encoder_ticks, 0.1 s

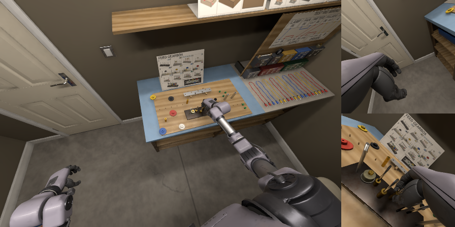R joints 2 31 80 26 -40 3, 500 -509 65, 10 -5 -99, 99 -12 11, 8, tips 15 36 125, 22 59 125, 5 58 126, -11 53 122, -30 54 109. L joints -9 36 122 26 -72 19, 441 389 206, 0 0 -100, -100 0 0, 44, tips 15 -18 124, 23 -76 126, 5 -76 125, -13 -76 122, -34 -77 109. Torso joints 797. Base. Head -29 62. Camera 216 -32 871, 41 -23 -88, -49 -87 0
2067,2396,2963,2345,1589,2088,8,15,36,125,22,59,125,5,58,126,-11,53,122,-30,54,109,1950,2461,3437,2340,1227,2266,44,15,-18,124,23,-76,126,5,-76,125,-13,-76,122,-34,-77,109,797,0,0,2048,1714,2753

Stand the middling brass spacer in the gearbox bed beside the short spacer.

2067,2395,2960,2346,1591,2086,9,15,35,125,22,60,125,5,59,126,-11,54,122,-30,55,109,1950,2461,3437,2340,1227,2267,44,14,-17,124,24,-76,126,5,-76,125,-14,-76,122,-35,-77,109,797,0,0,2048,1715,2751
